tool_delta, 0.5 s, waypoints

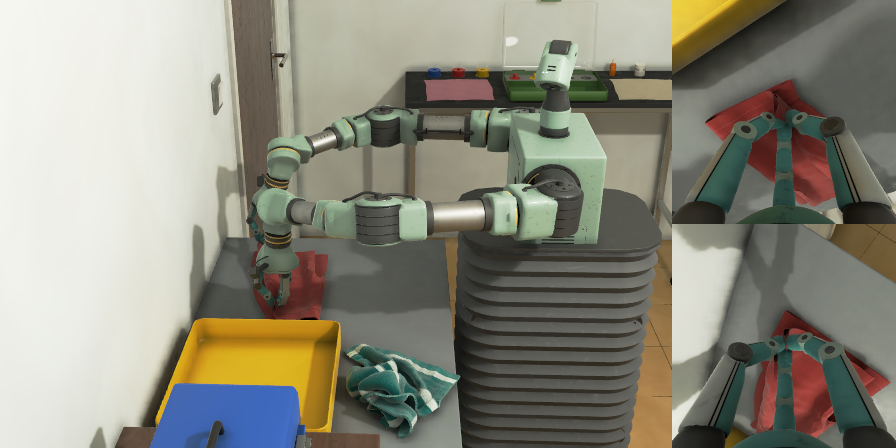R -216 1028 1988, -29 96 3, 95 29 -9, 2, tips 0 -6 146, 8 6 146, -9 7 146. L -161 1046 1706, -7 100 0, -100 -7 1, 0, tips 0 10 147, 3 -4 147, -7 -4 146. Base. Camera 1891, -1 45 89, 100 2 0

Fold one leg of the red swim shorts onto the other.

R504505528500499500534t500527480i467480470m533480469 L500505514500500500540t500471480i466522466m533519468 B500500500
